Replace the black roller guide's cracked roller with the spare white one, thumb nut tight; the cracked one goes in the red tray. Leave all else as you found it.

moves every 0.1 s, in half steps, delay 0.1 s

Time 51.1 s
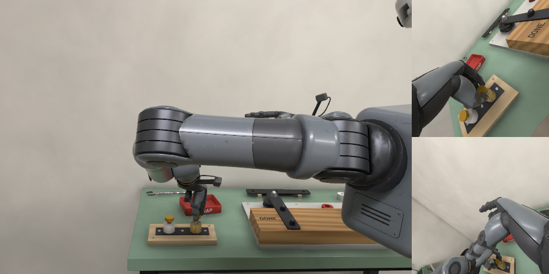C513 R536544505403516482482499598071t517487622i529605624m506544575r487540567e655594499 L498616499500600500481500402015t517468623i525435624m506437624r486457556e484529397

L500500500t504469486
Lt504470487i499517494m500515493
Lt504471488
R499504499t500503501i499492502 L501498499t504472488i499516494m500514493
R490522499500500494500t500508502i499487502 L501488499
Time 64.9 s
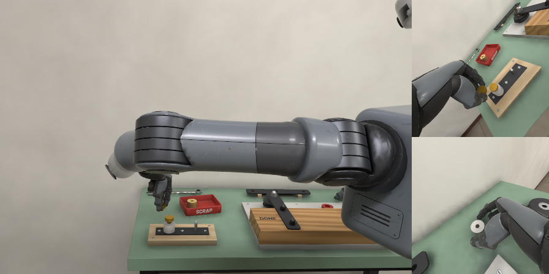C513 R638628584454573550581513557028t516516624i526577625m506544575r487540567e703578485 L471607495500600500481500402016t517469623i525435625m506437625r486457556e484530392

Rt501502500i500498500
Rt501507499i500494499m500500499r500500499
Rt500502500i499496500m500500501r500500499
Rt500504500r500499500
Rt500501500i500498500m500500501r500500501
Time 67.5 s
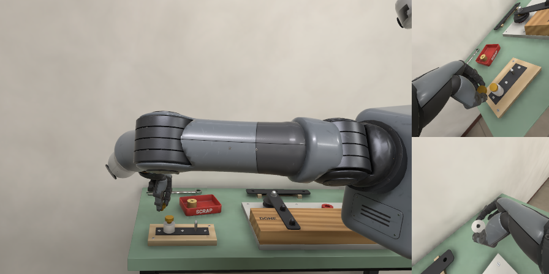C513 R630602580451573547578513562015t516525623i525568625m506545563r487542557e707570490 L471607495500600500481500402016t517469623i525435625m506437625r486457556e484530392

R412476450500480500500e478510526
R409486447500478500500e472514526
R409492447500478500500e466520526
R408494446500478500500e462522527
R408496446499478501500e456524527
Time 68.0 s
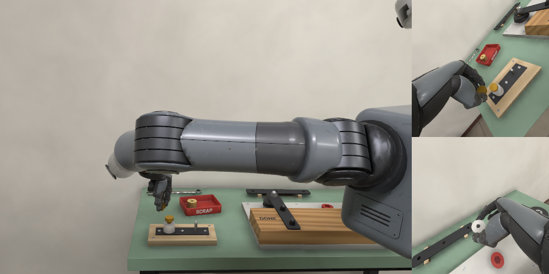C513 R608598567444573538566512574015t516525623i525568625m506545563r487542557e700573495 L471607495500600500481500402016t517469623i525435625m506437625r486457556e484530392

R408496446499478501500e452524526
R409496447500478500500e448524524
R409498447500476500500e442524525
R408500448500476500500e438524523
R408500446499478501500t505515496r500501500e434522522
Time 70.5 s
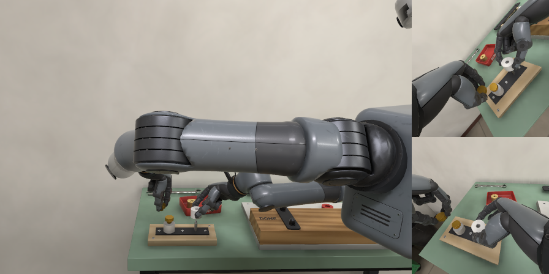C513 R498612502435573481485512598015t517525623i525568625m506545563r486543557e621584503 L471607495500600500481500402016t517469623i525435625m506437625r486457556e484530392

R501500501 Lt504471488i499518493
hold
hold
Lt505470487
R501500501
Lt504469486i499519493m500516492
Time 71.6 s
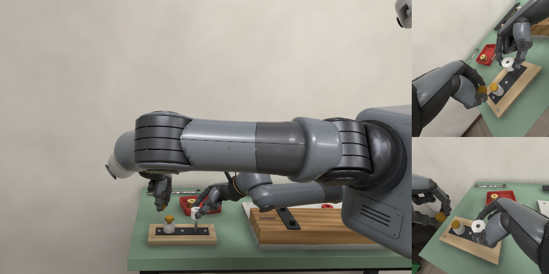C513 R498613502435573481485512598015t517525623i525568625m506545563r486543557e621584503 L471607495500600500481500402016t518469623i525435624m506437624r486457556e484530392

R499516499
R500518500
R501518499
R501518499
R501520501
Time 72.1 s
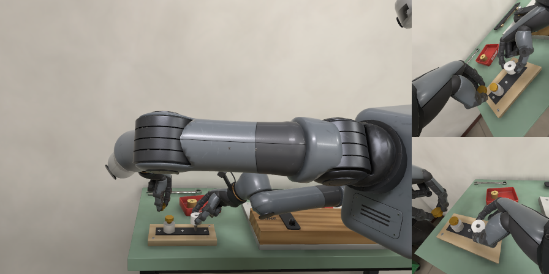C513 R498618502435573481485512598015t517525623i525568625m506545563r486543557e622586501 L471607495500600500481500402016t518469623i525435624m506437624r486457556e484530392

R501520501
R500520500e501500501 Lt503468486
R500518500
R500512500
R500506500
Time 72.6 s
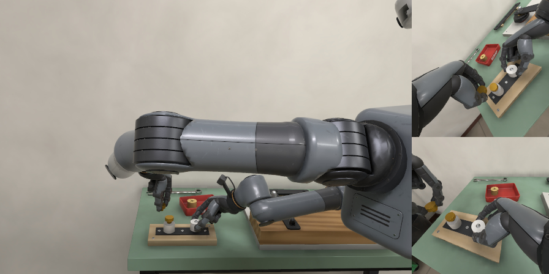C513 R498623502435573481485512598015t517525623i525568625m506545563r486543557e622587500 L471608495500600500481500402016t517469623i525436624m506437624r486457556e484530392

hold
hold
Rt502511498i499488497
R503498500t501504499i500496499
R503496500t500499500i500501500
Rt500499500i500501500
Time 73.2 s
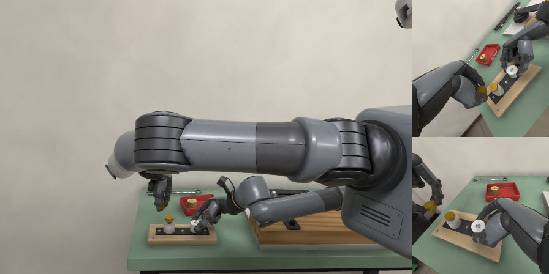C513 R498623502435573481485512598016t517524623i525569625m506545563r486543557e622587501 L471607495500600500481500402016t517469623i525436624m506437624r486457556e484530392

R500498500t500498500i500502500
R500496500t500498500i500502500
R504484501t500494500i500505500m500500502r500499501
R513470504t500494500i500505500m500500506r500499505 L503500500
R526460508m500498507r500497507 L510500501
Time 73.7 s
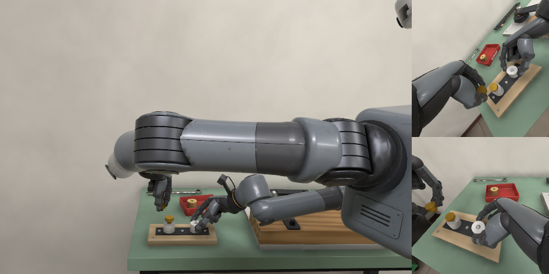C513 R499620502435573481485512598022t517520623i526573625m506545564r486542557e623586502 L471608495500600500481500402016t517469623i525436624m506437624r486457556e484530392

R538454512m500499508r500498507 L523498503
R554454519r500499505e548494531 L544498507
R567454526m500501504r500500503e560492533 L562498511
R577456530r500500502e570492529 L576500514
R581460532e575492526 L582502513
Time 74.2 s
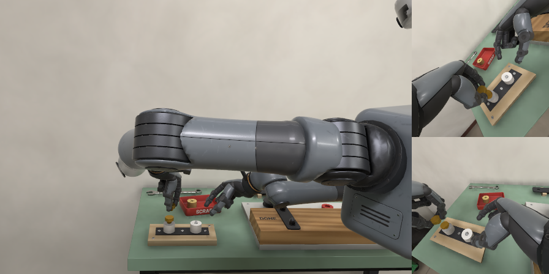C513 R510609506434573481485512598027t517517623i526576625m506544573r487540566e633585507 L480608496500600500481500402016t517469623i525436624m506437624r486457556e484529392

R582466533497500500500m500500501e579490522 L571506511
R585472533e585488516 L554510508
R587480535e591484511 L533514507
R587486535e592480506 L516516501
R587490535e593474502 L506510500
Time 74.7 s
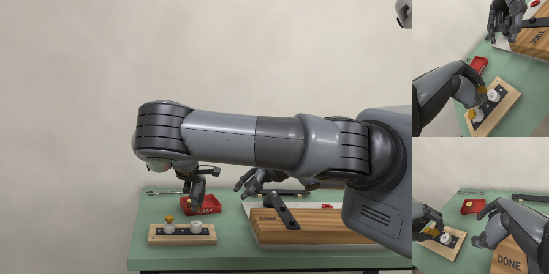C513 R536600516434573480485513598027t517517623i526576625m506544575r487540567e661581513 L497610499500600500481500402016t517469623i525436624m506437624r486457556e484527396

R585490533
R571492528
R553494521
R528496511
hold
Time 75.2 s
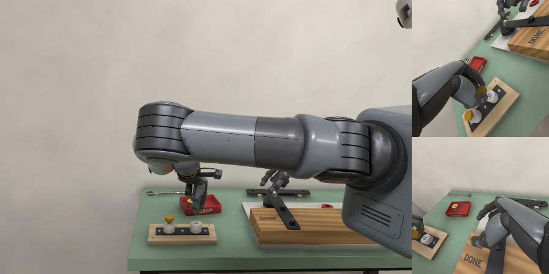C513 R555598524435573480485513598027t517517623i526576625m506544575r487540567e680575511 L498611499500600500481500402016t517469623i525436624m506437624r486457556e484527396

hold
hold
L500498500
hold
hold
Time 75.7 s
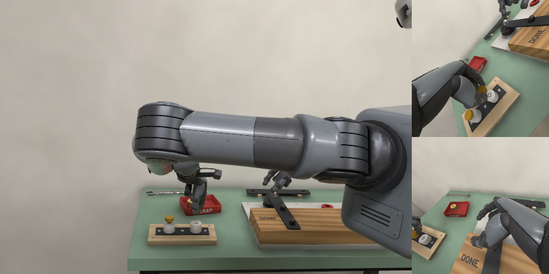C513 R555598524435573480485513598027t517517623i526576625m506544575r487540567e680575511 L497611499500600500481500402016t517469623i525436624m506437624r486457556e484527396

L497498500
hold
hold
hold
L503508500
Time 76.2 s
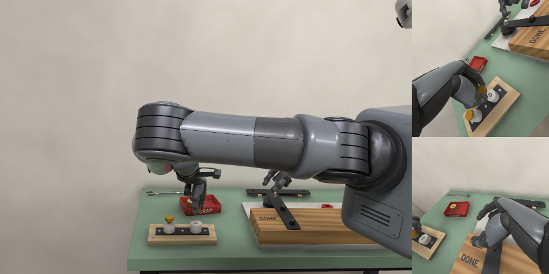C513 R555598524435573480485513598027t517517623i526576625m506544575r487540567e680575511 L497611499500600500481500402016t517469623i525436624m506437624r486457556e484527396

L501516501
L500520500
L500520500
L500518500
L500514500
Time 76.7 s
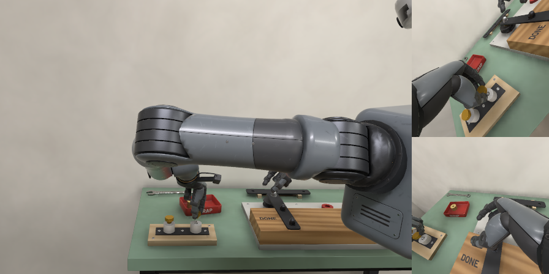C513 R555598524435573480485513598027t517517623i526576625m506544575r487540567e680575511 L497615499500600500481500402016t517469623i525436624m506437624r486457556e484530397

L500510500
L500506500500502500500
L500502500499516501500
L500500500499532501500
L499500499501550501500
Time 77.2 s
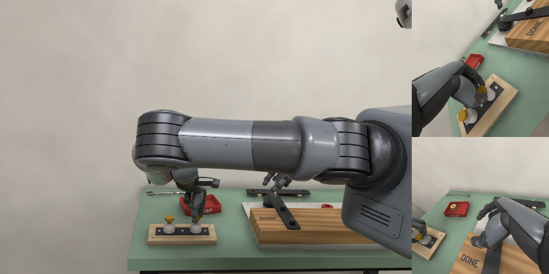C513 R555598524435573480485513598027t517517623i526576625m506544575r487540567e680575511 L497617499500600499473499404016t517469623i525436624m506437624r486457556e484533398

L499500499501568501500
L499500499499588501500
L497500500499602501500
L499500501501606501500
L500502500500606503500
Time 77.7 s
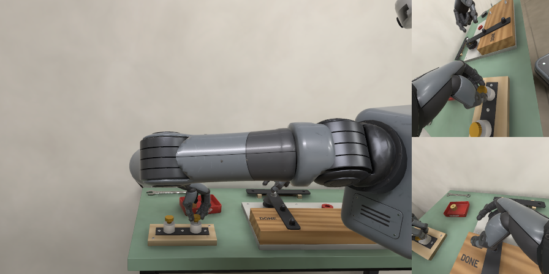C513 R555598524435573480485513598027t517517623i526576625m506544575r487540567e680575511 L497617499500600500419500442016t517469623i525435624m506437624r486457556e484542406

L500502500499608504500
L500502500499610504500
L500502500497608503500
L500502500497608503500
L500502500499608504500
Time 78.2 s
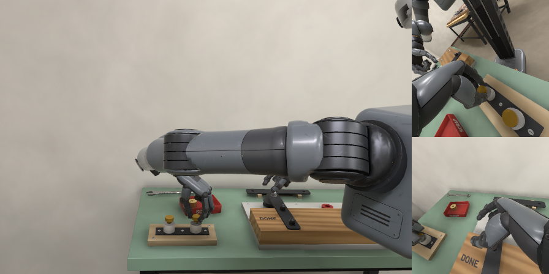C513 R555598524435573480485513598027t517517623i526576625m506544575r487540567e680575511 L497617500501600500412501548016t517469623i525436624m506437624r486457556e495545437

L501502499500608506500
L501502499499608504500
L501502499499610504500t503467486e514460528
L501500499500608503500
L501500499500608503500
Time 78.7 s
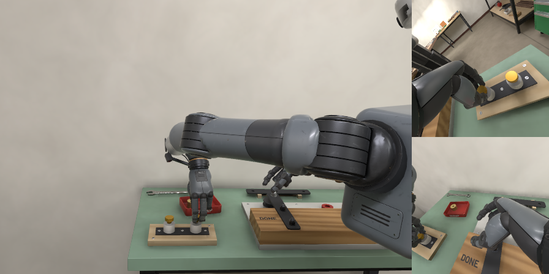C513 R555598524435573480485513598027t517517623i526576625m506544575r487540567e680575511 L497617500501600500486500599016t517469623i525436624m506437624r486457556e500538446

L501498499500610503500
L501496499500608503500
L501494499501604504500
L501492499501596501500
L501492499501578501500t503468486m500515493
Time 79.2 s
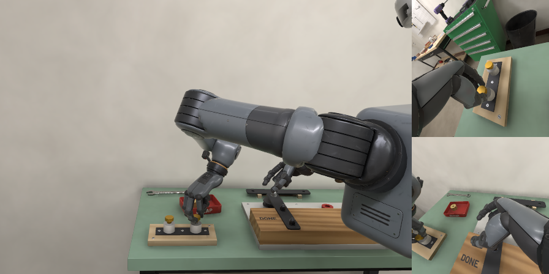C513 R555598524435573480485513598027t517517623i526576625m506544575r487540567e680575511 L497617500500600500582500557016t516469623i525436624m506437624r486457556e496524440

L501490499501556501500
L501490499500530500500t503469487i499518493
hold
hold
L500496500501484501500t502477491i499513495m500511495
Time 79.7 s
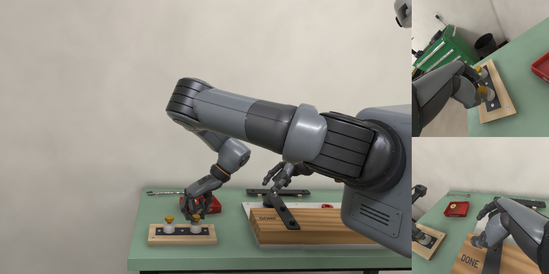C513 R555598524435573480485513598027t517517623i526576625m506544575r487540567e680575511 L497617500501600500597499525016t516469623i525436624m506437624r486457556e494521436

L500500500501466501500t501492498i500505499m500504499
L500500500500448500500t501500500i500499500m500499500
L500500500499432499500t501501500i500498500m500499500
L499500499500412497500t501501500i500498500m500498500
L499500499501400499500t501501500i500498500
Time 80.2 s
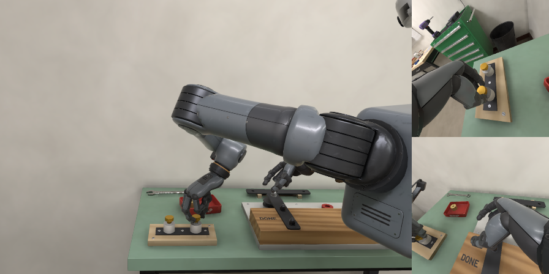C513 R555598524435573480485513598027t517517623i526576625m506544575r487540567e680575511 L497617500500600500580500560020t515471623i525434625m506435625r486457556e496526441

L499502499499394499500t501506500i500495500m500495500r500501502
L499502499500394497500r500501505
L499502499501394499500i500498500r500501505
L497500497501394499500t500501500r500501505
L499500499501394499500i500501500r500501505
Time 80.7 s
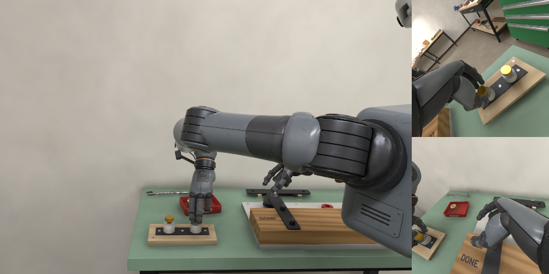C513 R555598524435573480485513598027t517517623i526576625m506544575r487540567e680575511 L497617500500600500493500600031t517477623i526429625m506430625r487458560e500538446

L497500497500394497500r500501505
L497500497500394497500
L497500497501394499500e461510434
L500498497501394499500
L500498497501392499500
